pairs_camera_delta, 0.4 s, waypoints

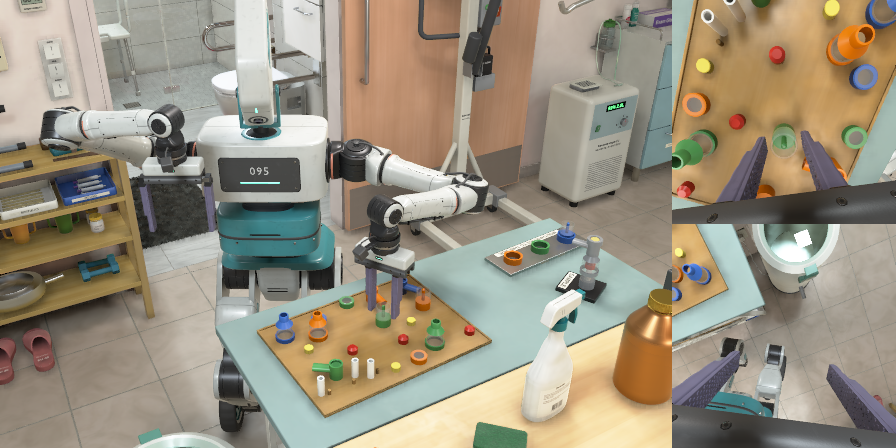R -359 3 1629, 2 87 50, -100 0 4, 128. L 111 196 1623, 2 87 50, -84 -25 48, 50. Base. Camera 1030, -2 -87 -50

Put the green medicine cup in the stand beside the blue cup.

R: position x=+0 y=+0 z=+0 | L: position x=+0 y=-3 z=-2 rotation rx=+0.1 ry=+0.0 rz=+0.0 grip=-19 | base forward=+0 left=+0 turn_left=+0.0
